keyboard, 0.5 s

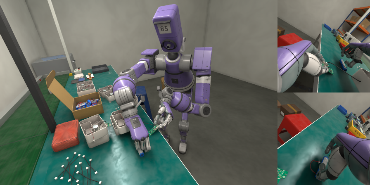R -26 450 397, 0 100 0, 42 0 -91, 20, tips 17 22 106, 17 71 108, 6 44 75, -10 40 66. L 49 451 532, -73 37 -57, -62 -1 79, 7, tips 16 -42 124, 15 -75 126, 5 -54 123, -10 -40 66. Camera 479, -4 45 89, 100 9 0

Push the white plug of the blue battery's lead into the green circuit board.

R> f6 q1 x8 thumb 0 5 -1 index 1 -6 -2 middle 0 0 -2 ring 0 0 -2 L> x7
